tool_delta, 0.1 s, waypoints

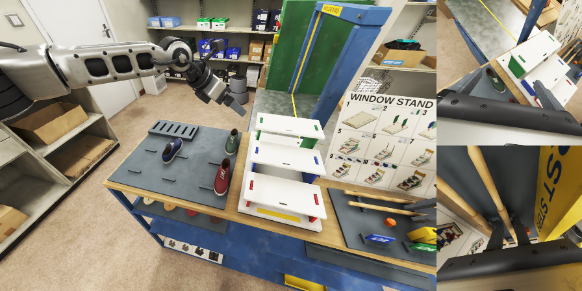R 569 454 189, -56 82 11, -20 0 -98, 24. L 40 238 439, 63 71 33, 46 0 -89, 110. Base. Camera 1340, 0 69 72, 100 0 0

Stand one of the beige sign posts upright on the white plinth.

R500500502500500500500 L500500500500500499500 B500500500
